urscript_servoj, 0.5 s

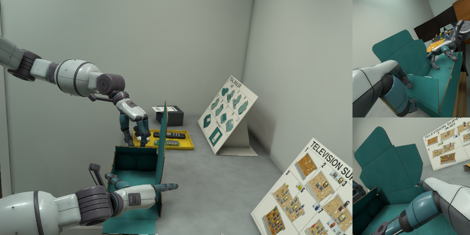R joints 13 13 -2 100 60 -46 16, 657 -114 847, 18 84 -51, 98 -16 8, 119, tips 83 -34 131, 42 168 130, 6 60 148. L joints 54 48 -56 103 69 -40 -9, 679 101 928, 13 -24 -96, -61 74 -27, 17, tips 22 -32 152, 23 -85 153, 9 -54 91. Torso joints 544. Base. Camera 460 -1101 1439, 27 91 -31, 96 -26 8
servoj([0.2309, 0.2280, -0.0362, 1.7409, 1.0528, -0.7951, 0.2772]) # right
rq_move(0) # right
set_thumb([0.083, -0.034, 0.131]) # right
set_index([0.042, 0.168, 0.130]) # right
set_middle([0.006, 0.060, 0.148]) # right
servoj([0.9422, 0.8333, -0.9760, 1.8028, 1.2095, -0.6980, -0.1577]) # left
rq_move(218) # left
set_thumb([0.022, -0.032, 0.152]) # left
set_index([0.023, -0.085, 0.153]) # left
set_middle([0.009, -0.054, 0.091]) # left
set_torso([0.544])
set_base([0.000, 0.000, 0.0000])

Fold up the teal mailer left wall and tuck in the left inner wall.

servoj([0.2301, 0.2213, -0.0463, 1.7084, 1.0787, -0.7456, 0.1944]) # right
rq_move(1) # right
set_thumb([0.063, -0.034, 0.139]) # right
set_index([0.040, 0.167, 0.132]) # right
set_middle([0.005, 0.073, 0.155]) # right
servoj([0.9515, 0.7748, -1.0098, 1.6732, 1.4840, -0.6202, -0.5844]) # left
rq_move(162) # left
set_thumb([0.021, -0.019, 0.153]) # left
set_index([0.021, -0.109, 0.154]) # left
set_middle([0.009, -0.054, 0.093]) # left
set_torso([0.542])
set_base([0.000, 0.000, 0.0003])
